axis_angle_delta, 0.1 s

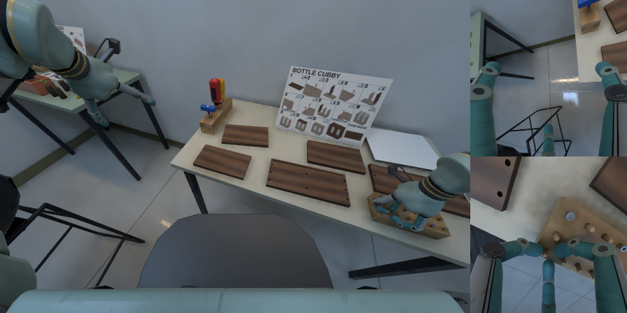R 295 -490 48, 0 0 -100, -33 -94 0, 20, tips 0 -18 133, 15 9 132, -16 9 132. L 523 327 313, 60 11 -80, 3 -99 -11, 142, tips 0 82 147, 71 -41 147, -71 -41 147. Base. Head 0 49. Camera 102 -1 547, 66 0 -75, 0 -100 0

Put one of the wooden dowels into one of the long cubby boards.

right position: 0.0 0.0 -0.2; rotation: 0.18 0.45 0.87 0.2; gripper: 2.0; thumb: 0.0 0.1 0.0; index: 0.0 0.1 0.1; middle: 0.0 0.0 0.1
left position: 0.0 0.0 0.0
